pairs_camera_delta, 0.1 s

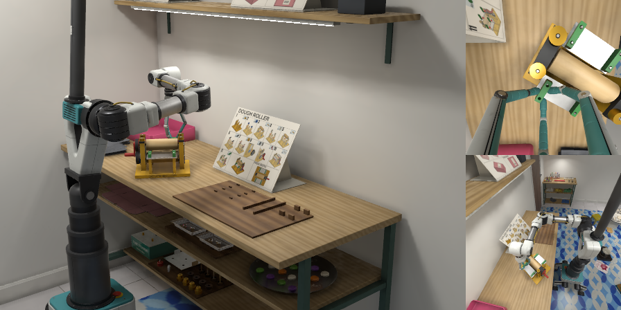R -274 -75 2734, 1 95 30, -99 4 -10, 18, tips 0 -14 200, 13 8 199, -14 8 200. Base. Camera 1663, -1 -96 -29

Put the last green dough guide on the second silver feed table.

position x=+0 y=+1 z=-1 grip=-15 thumb thumb_x=+0 thumb_y=+9 thumb_z=-3 index index_x=-1 index_y=-7 index_z=-1 middle middle_x=+0 middle_y=-7 middle_z=-1 | base forward=+0 left=+0 turn_left=+0.0
